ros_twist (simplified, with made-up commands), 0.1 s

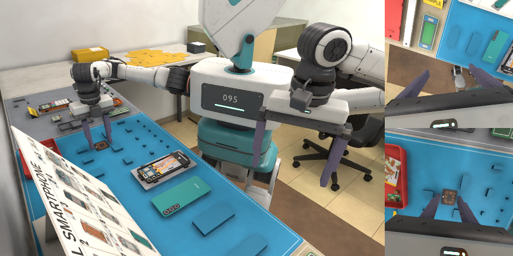R 336 -412 16, 0 0 -100, -89 45 0, 54. L 393 213 171, 0 0 -100, 0 -100 0, 128. Base. Camera 840 198 514, -77 -37 -52, -44 90 0

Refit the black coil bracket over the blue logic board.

right_twist: {linear: {x: 0.004, y: 0.000, z: -0.010}, angular: {x: 0.00, y: 0.00, z: 0.00}}
right_gripper: {position: 0.054}
left_twist: {linear: {x: 0.000, y: 0.000, z: 0.000}, angular: {x: 0.00, y: 0.00, z: 0.00}}
left_gripper: {position: 0.128}
cmd_vel: {linear: {x: 0.000, y: 0.000}, angular: {z: 0.00}}
